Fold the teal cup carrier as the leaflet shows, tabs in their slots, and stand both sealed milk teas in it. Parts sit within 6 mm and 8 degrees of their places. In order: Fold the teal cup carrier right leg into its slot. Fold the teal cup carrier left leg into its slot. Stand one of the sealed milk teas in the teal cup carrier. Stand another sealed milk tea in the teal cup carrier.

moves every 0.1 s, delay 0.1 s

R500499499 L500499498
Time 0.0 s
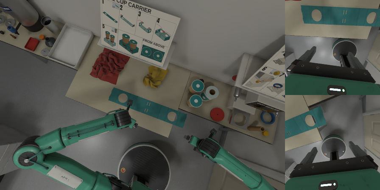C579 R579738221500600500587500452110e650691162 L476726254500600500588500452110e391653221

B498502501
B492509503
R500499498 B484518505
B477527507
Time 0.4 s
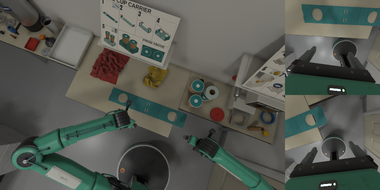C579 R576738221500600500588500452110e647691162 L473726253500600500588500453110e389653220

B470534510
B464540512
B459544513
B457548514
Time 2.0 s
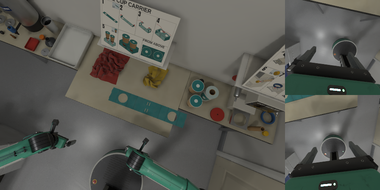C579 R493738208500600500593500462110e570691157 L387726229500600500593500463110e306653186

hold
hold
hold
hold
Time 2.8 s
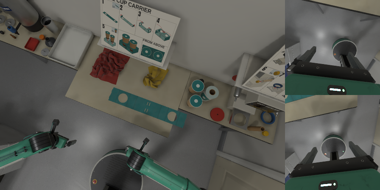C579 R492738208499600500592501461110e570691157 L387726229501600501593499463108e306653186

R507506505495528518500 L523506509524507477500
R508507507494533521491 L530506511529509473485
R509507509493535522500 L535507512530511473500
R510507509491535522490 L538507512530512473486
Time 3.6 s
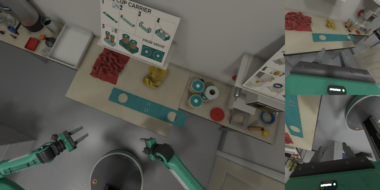C579 R500744215443582506512516402067e583708138 L414733239573543553565478427050e288721176

R513505512485533523500 L533509506533522497500e508509515
R513506512484533524491 L528511505532521501495e510499522
R513505512483532525500 L520509504526516502500e508489523
R513505512482530525490 L514507502519512502497e505481522
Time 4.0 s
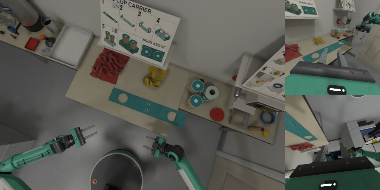C579 R505746221425561523462488408048e588716127 L428736242590517540538515409033e292729180

R513505511483527524500 L509504501513508502500e505477520
R513505510484525522500 L505502501509505502500e504476517
R512505510484523522490 L503502500506503501500e503479515
R514505511482524525500 L503502500505503501500e504482513
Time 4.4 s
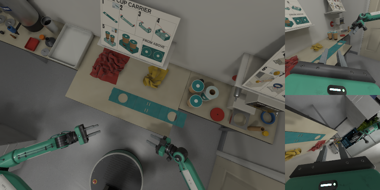C579 R511749226419542541441450436029e589723118 L432738242594512533527533410030e294720188

R514505511483523525490 L505502499506504501491
R514505510485520522500 L508503499510506501500
R512504508487517520500 L510504499512508502500
R511504508487517520491 L513506499515510502488
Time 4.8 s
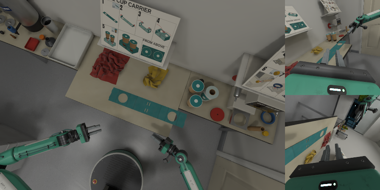C579 R517751231424525560452416474018e590728111 L435739243596509526519546413021e297713195

R513505510485519524500 L518509501524515503500
R517506512483521530492 L524512501532520504492
R519508513482522533500 L528514502536522505500
R520509512482522533500 L529516502538522504500e536498537
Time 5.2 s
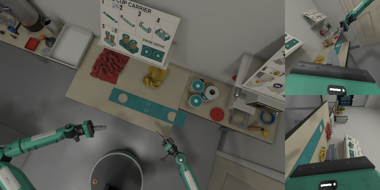C579 R523754236435513574482402502000e589733108 L443743244599507507499574433000e304712203

R519508512483521534500 L531516504539519498500
R519508511484520535500 L533515506539516492500
R519509511485520536500 L535517507540513488500
R520509511486520536500 L535517508541509487500
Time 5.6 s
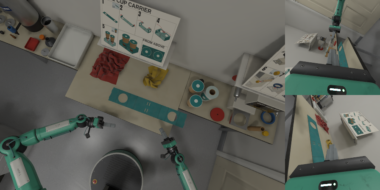C579 R532758241455506589537410524000e586743105 L457750246599505484493599487000e319717217

R519510511487520536500 L534520508542504491500
R519509511488520537500 L532523509543498496500e529522510
R519510510489519538500 L529527511543493503500e522512508
R519511510490519538500 L526530512542490510500
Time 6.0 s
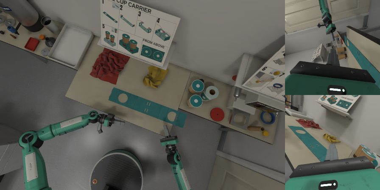C579 R540762246480506598584450520000e577758103 L471760251598507483502588548000e334730223

R518512510491520537500 L521532512539488516500
R517513510491520538500 L518533511535486520500
R516513510492520538500 L514531510527484522500
R515514510493520538500 L510529509519483524500e552433529
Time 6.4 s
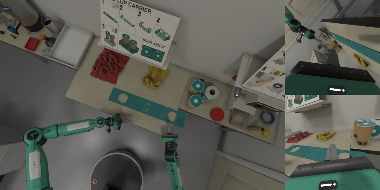C579 R549768251503515599600505496000e563775105 L481774256594533511473547584000e342726228

R513515510493521537500e451529524 L504527509511483528500e568421525
R513515510493522537500 L499526508506484530500e580420516
R511515509494522537500 L496521507506489529500e578433505
R509517508494522537500 L496514505507494525500e563455498
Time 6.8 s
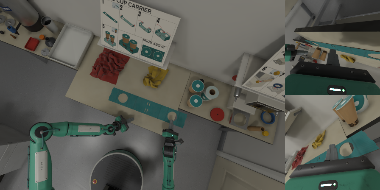C579 R555777256521534592570560462000e537789118 L482786260566564539441512580000e375691237

R508517509493523536500 L497507502505497515500e537478497
R507517509492524535500 Le516492498
R505517509492525534500
R504517508492525532500
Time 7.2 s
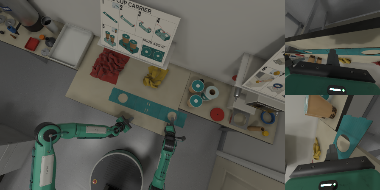C579 R559784259527553580522578441000e523791130 L481788261556570544438500579000e384685236

R503514506492521526500 L500499498
R502510503494516520500
R502505501496509511500
R501500500
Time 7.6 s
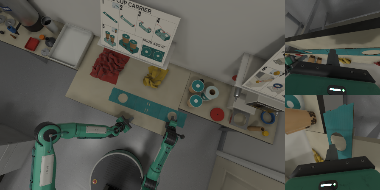C579 R560791261525570567476571434000e511786144 L482788260556570544438500579000e384685236

R500498499500501500500
hold
hold
R500499499
hold
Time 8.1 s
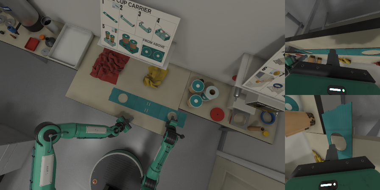C579 R560791261525571566475571434000e511785146 L482788260556570544438500578000e384685236

hold
R500498498 L500498498
hold
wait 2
R500509498
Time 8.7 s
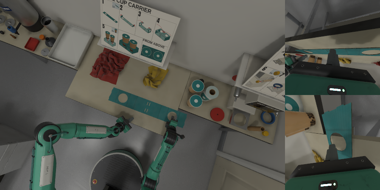C579 R560790261525571566475571434000e511785145 L482788260556570544438500578000e384685236

R500518495e501503491
R497517487
R494509479
R491504474 L499499499
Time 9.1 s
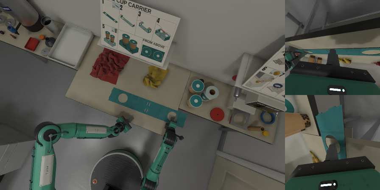C579 R559797256525571566475571434000e509788139 L482788260556570544438500578000e384685236

R490500473
R490500474
R492499476500500500510
R497489482503501498506
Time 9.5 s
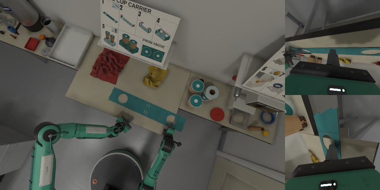C579 R555796247525570567475571435000e506792133 L481788260556570544438500578000e384685236

R503479486508501496512
R509477483517503493500e496512471
R513480476525504490511
R515484470529505488500
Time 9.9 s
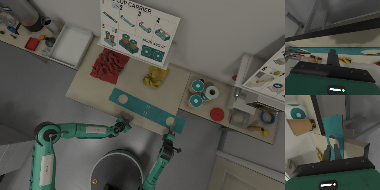C579 R558788238534550579481586454021e502798118 L482788260556570544438500579000e384685236

R516486469530505487523
R514493469529505487500
R513503471527505488528
R508516480518503492500
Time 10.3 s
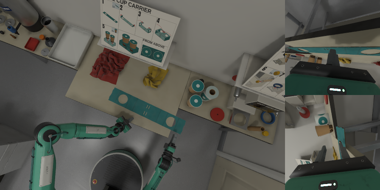C579 R563785227545513589495599489054e497802101 L481788260556570544438500578000e384685236

R503524491508501496500
R501517498
R500507499
hold
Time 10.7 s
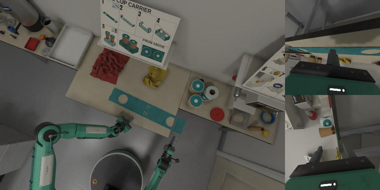C579 R564792223546500589500600500070e495802093 L482788260556570544438500578000e384685236

hold
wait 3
R499499500
hold
hold
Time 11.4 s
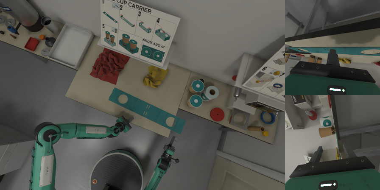C579 R564792223546500589500600500070e495802093 L482788260556570544438500578000e384685236

hold
R504503505500499500490 L500501500e499506501
R508507511500498500478 L500502500e495511502
R511510515 L500503501e496511502
R511509517500498500494 L500503501e496511502
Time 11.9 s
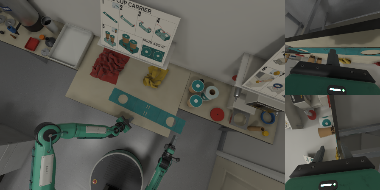C579 R566794226545500589500600500048e498802094 L482789260556570544438500578000e383687237

R510507517 L500504500e498510501
R508505515500499500460 L500504501e497510501
R504503509500500500460 L500503501e497511501
R501499502500500500479 L500502501e497510501
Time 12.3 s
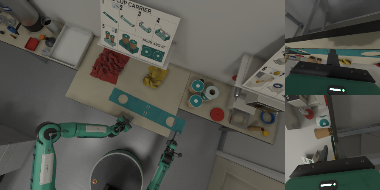C579 R570798233543500590500600500021e505802100 L482791261556571544438500579000e381691237

Le497509501
R500498499
hold
hold
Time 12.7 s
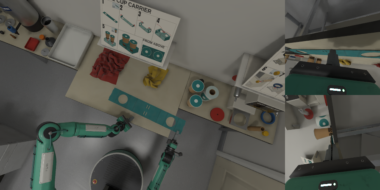C579 R571798234543500590500600500002e506801101 L482792261556571544438500578000e379694238

R496499492500499500500
R493499483
R489499475501498500500
R488499472501497500500
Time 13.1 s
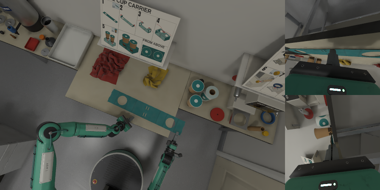C579 R570798231543500590500600500002e505801097 L482792261556571544438500578000e379694238

R487499470500497500500
R487499471500497500500 L499500499
R489499474 L499504499
R492499480500498500500 L499508499e498513501
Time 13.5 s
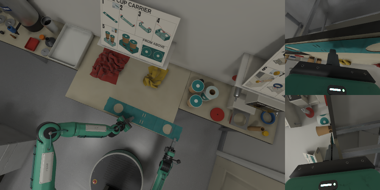C579 R564798219539500592500600500002e505801083 L482792261556571544438500578000e379694238

R495499489 L500509500e497516501
L500507500e497515500
Re501502501 L500503500e498509500
L499501499e499504500
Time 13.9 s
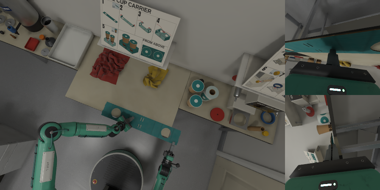C579 R562798213537500593500600500002e505801077 L482795261556570544438500578000e378699238

hold
hold
hold
R500493499498500494500
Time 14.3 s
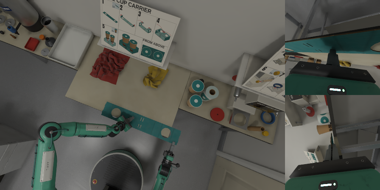C579 R562798214537500593500600500002e506801076 L482795262556570544438500578000e377700238

R499487499495500487500 L499502498
R498480500492500481500
R497476501490500476500
R495475502489500472500
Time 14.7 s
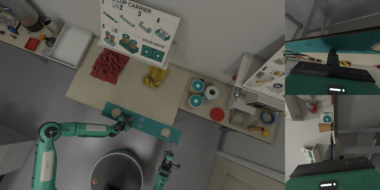C579 R561793214537500593517598493002e506801076 L482795262556570544438500578000e377700238

R493476502489500470500
R492478503488500470500
R491480503488500470500e516494500
R490482503488500469500e518494500
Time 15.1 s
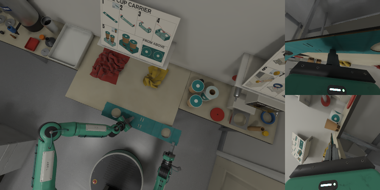C579 R559783215537500593555580478002e510801077 L482795262556570544438500578000e377700238

R490485504488500470500e518495501
R489486504488500470500e519497502
R488487504488499470500 L500502499
R486487505488499470500
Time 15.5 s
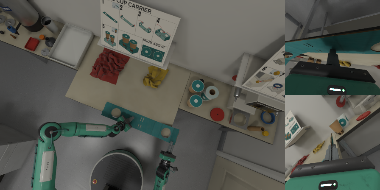C579 R554776216537500593583544466002e517798076 L482795261556570544438500578000e377700238

R486489505488500470500
R486491505488500470500
R485491506488500470500
R485493506488500470500
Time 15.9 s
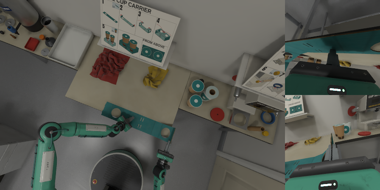C579 R549772219537499593593497463002e526796078 L482795262556570544438500578000e377700238

R485495505488500470500e530489510
R485495505487500470500e531488511
R485495506487500470500e527489514
R483496506488500470500e522490516
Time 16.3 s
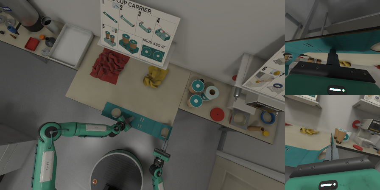C579 R542769221537499593581451467002e538792081 L482795262556570544438500578000e377700238

R482496507488500470500
R480496508488499470500
R479497508488500470500
R478499508488500470500
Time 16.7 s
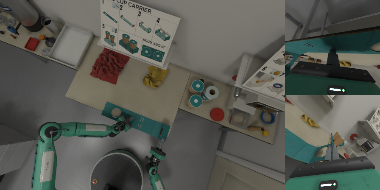C579 R535768224537499593551416479002e546788088 L482795262556570544438500578000e377700238

R478500508488500470500
R477502509488499470500
R476503509488499470500e506494525
R475505509488499470500e504494525
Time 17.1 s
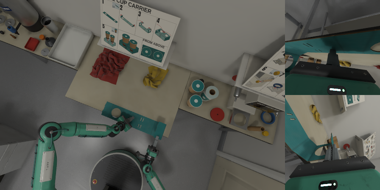C579 R524768228537500593504400498002e549786100 L482795262556570544438500578000e377700238

R475506509488499469500
R475508509488499470500
R475509509488499470500
R476512509487499470500
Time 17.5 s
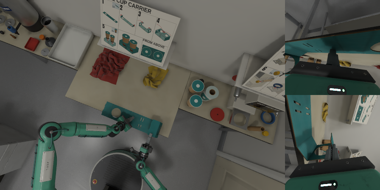C579 R515771232538499593465407513002e548785107 L482795262556570544438500578000e377700238

R477513509487499470500
R478514508487499470500e498495522
R479515508488499470500
R481516507488499471500
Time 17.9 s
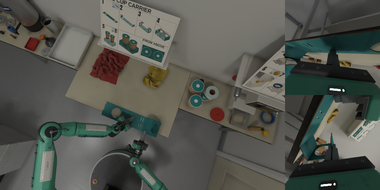C579 R505777236538499593429435528002e546784116 L482795262556570544438500578000e377700238

R484517506488499473500
R488515504491499479500
R492512502493499484500
R496507500496500491500
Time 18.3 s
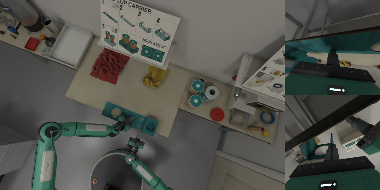C579 R499784239537499593411471535002e544784123 L482795262556570544438500578000e377700238

R498502500498500497500
hold
R500499499
R499500499498500499500
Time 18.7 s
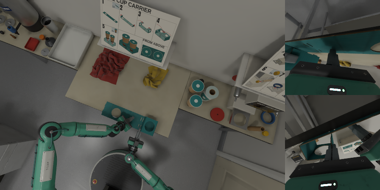C579 R498786239537499593409480536002e543784124 L482795262556570544438500578000e377700238

R497505500496500493500
R495510501495500487500
R496510500494499487500
R498506500496500491500
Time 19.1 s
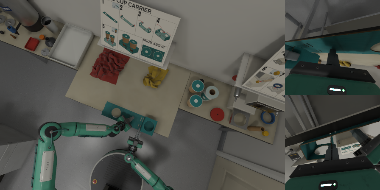C579 R496788239538499593408490537002e543783125 L482795262556570544438500578000e377700238

R499505499498500495500
R499503499
hold
R499500499
